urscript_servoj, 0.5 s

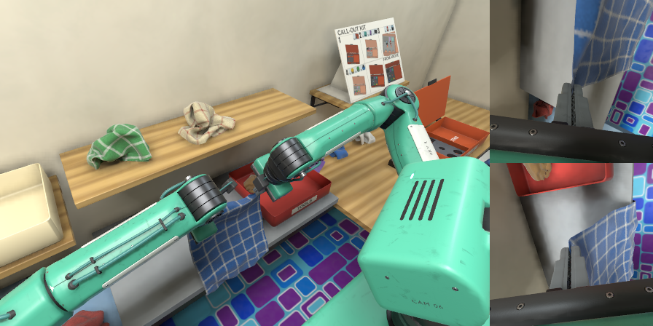R joints 118 32 -94 125 -95 87 2, 500 -78 1071, 51 0 -86, -86 -1 -51, 2. L joints 104 42 -79 129 81 -97 -5, 501 138 1070, 50 -1 -87, -87 -1 -50, 2. Torso joints 545. Base. Camera 65 281 1605, 64 -46 -61, -59 -81 -1
servoj([2.0648, 0.5664, -1.6365, 2.1830, -1.6557, 1.5207, 0.0361]) # right
rq_move(251) # right
servoj([1.8232, 0.7362, -1.3783, 2.2445, 1.4160, -1.6877, -0.0843]) # left
rq_move(251) # left
set_torso([0.545])
set_base([0.000, 0.000, 0.0000])

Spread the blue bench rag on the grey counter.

servoj([1.9378, 0.5545, -1.7661, 2.1643, -1.9960, 1.4306, 0.0852]) # right
rq_move(255) # right
servoj([1.7033, 0.7407, -1.5163, 2.2234, 1.0736, -1.5640, -0.0871]) # left
rq_move(255) # left
set_base([0.000, 0.000, 0.0001])
